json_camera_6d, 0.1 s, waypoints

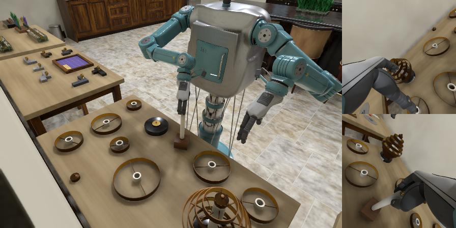R 57 -16 932, -1 79 61, -24 59 -77, 15, tips 15 30 124, 22 61 125, 4 59 125. L 265 52 668, -1 79 61, 73 -42 55, 96, tips 15 12 123, 21 -106 124, 4 -106 125. Base. Camera 1542, 1 -79 -61
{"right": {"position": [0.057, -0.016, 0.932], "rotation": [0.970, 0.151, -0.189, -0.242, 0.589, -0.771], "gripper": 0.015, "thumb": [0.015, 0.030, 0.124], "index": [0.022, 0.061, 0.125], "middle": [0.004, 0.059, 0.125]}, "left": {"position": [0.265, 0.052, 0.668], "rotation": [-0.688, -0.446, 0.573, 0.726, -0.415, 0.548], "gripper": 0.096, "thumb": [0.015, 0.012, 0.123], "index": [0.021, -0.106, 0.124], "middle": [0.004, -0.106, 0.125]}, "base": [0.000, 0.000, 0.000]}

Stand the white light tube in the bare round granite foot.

{"right": {"position": [0.037, -0.052, 0.929], "rotation": [0.990, 0.091, -0.108, -0.141, 0.601, -0.787], "gripper": 0.000, "thumb": [0.017, 0.042, 0.121], "index": [0.020, 0.052, 0.122], "middle": [0.004, 0.055, 0.124]}, "left": {"position": [0.265, 0.052, 0.668], "rotation": [-0.688, -0.446, 0.573, 0.726, -0.415, 0.548], "gripper": 0.096, "thumb": [0.015, 0.012, 0.123], "index": [0.021, -0.106, 0.124], "middle": [0.004, -0.106, 0.125]}, "base": [0.000, 0.000, 0.000]}
